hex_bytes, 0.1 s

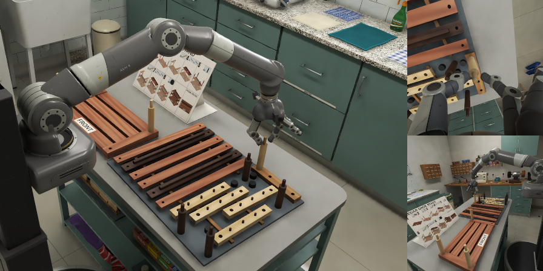R 302 955 1308, 10 99 4, 93 -10 35, 23, tips 0 -24 176, 30 124 157, 0 22 178, -30 124 157. Base. Camera 1131, 4 59 81, 100 -8 0

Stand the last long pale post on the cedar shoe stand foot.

800800800800800800D90800800800800800800800800800800800800800800800
